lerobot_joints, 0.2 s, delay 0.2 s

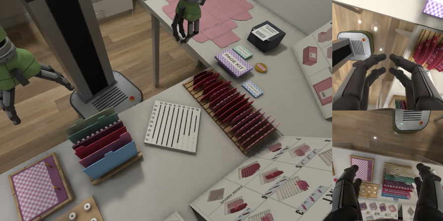R joints 19 -26 85 48 128 138 19, 449 -325 231, 0 0 -100, 0 100 0, 126, tips 18 -74 147, 18 74 147, -18 74 147, -18 -74 147. L joints 8 1 19 90 62 -143 -129, 471 221 139, 1 -10 -100, 100 0 1, 6, tips 18 11 146, 18 -11 146, -18 -11 147, -18 11 147. Torso joints 843. Base. Camera 869 -311 654, -34 39 -86, 71 70 4
{"right_j1.pos": 18.5, "right_j2.pos": -25.7, "right_j3.pos": 85.2, "right_j4.pos": 48.1, "right_j5.pos": 127.8, "right_j6.pos": 137.6, "right_j7.pos": 19.3, "right_grip.pos": 100, "right_thumb_x.pos": 18.4, "right_thumb_y.pos": -73.8, "right_thumb_z.pos": 146.7, "right_index_x.pos": 18.4, "right_index_y.pos": 73.7, "right_index_z.pos": 146.7, "right_middle_x.pos": -18.4, "right_middle_y.pos": 73.7, "right_middle_z.pos": 146.7, "right_ring_x.pos": -18.4, "right_ring_y.pos": -73.7, "right_ring_z.pos": 146.7, "left_j1.pos": 7.6, "left_j2.pos": 1.5, "left_j3.pos": 18.9, "left_j4.pos": 89.6, "left_j5.pos": 62.4, "left_j6.pos": -142.9, "left_j7.pos": -129.5, "left_grip.pos": 5, "left_thumb_x.pos": 18.4, "left_thumb_y.pos": 10.9, "left_thumb_z.pos": 146.4, "left_index_x.pos": 18.4, "left_index_y.pos": -10.8, "left_index_z.pos": 146.3, "left_middle_x.pos": -18.4, "left_middle_y.pos": -11.1, "left_middle_z.pos": 146.7, "left_ring_x.pos": -18.4, "left_ring_y.pos": 11.3, "left_ring_z.pos": 146.7, "t1.pos": 843.1, "forward.pos": 0.0, "left.pos": 0.0, "turn_left.pos": 0.0}

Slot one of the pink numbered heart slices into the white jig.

{"right_j1.pos": 18.8, "right_j2.pos": -25.9, "right_j3.pos": 85.4, "right_j4.pos": 48.2, "right_j5.pos": 127.8, "right_j6.pos": 137.6, "right_j7.pos": 19.0, "right_grip.pos": 100, "right_thumb_x.pos": 18.4, "right_thumb_y.pos": -73.8, "right_thumb_z.pos": 146.7, "right_index_x.pos": 18.4, "right_index_y.pos": 73.6, "right_index_z.pos": 146.7, "right_middle_x.pos": -18.4, "right_middle_y.pos": 73.6, "right_middle_z.pos": 146.7, "right_ring_x.pos": -18.4, "right_ring_y.pos": -73.6, "right_ring_z.pos": 146.7, "left_j1.pos": 7.4, "left_j2.pos": 1.2, "left_j3.pos": 19.2, "left_j4.pos": 89.8, "left_j5.pos": 62.6, "left_j6.pos": -143.2, "left_j7.pos": -129.0, "left_grip.pos": 5, "left_thumb_x.pos": 18.4, "left_thumb_y.pos": 10.9, "left_thumb_z.pos": 146.5, "left_index_x.pos": 18.4, "left_index_y.pos": -11.1, "left_index_z.pos": 146.4, "left_middle_x.pos": -18.4, "left_middle_y.pos": -11.8, "left_middle_z.pos": 146.6, "left_ring_x.pos": -18.4, "left_ring_y.pos": 11.8, "left_ring_z.pos": 146.6, "t1.pos": 843.1, "forward.pos": 90.0, "left.pos": 49.8, "turn_left.pos": -6.1}
